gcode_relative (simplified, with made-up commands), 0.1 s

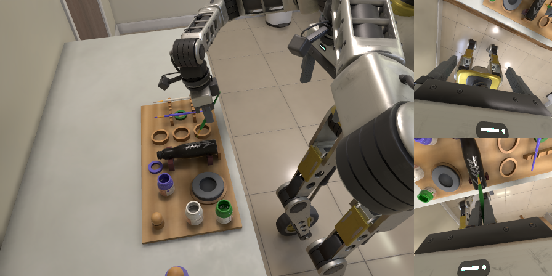R 384 -185 176, -17 2 -98, -15 -99 0, 7. L 215 29 371, 0 0 -100, 0 -100 0, 110. Base. Camera 535 413 763, -16 -66 -74, -96 29 -5

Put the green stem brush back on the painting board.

T1 G91 G1 X3.4 Y-13.1 Z-5.7 A-0.6 B-3.5 C0.0 S0.0
